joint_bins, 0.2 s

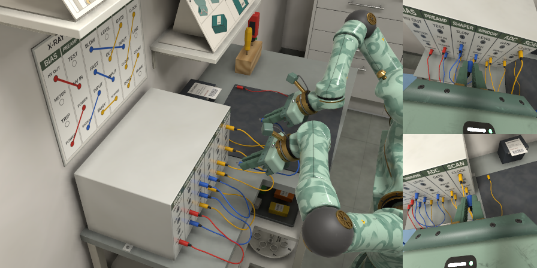R joints 153 17 -106 120 -129 91 -102, 518 -29 1069, 77 0 -64, 0 -100 0, 12. L joints 151 47 -108 134 -135 92 -119, 522 175 1067, 76 0 -64, 0 -100 -1, 12. Torso joints 188. Base. Camera 311 1010 1891, 29 -71 -65, -93 -38 0

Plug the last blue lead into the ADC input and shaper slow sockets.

125 120 128 122 126 128 131 0 130 138 126 130 128 126 121 0 128 128 128 128
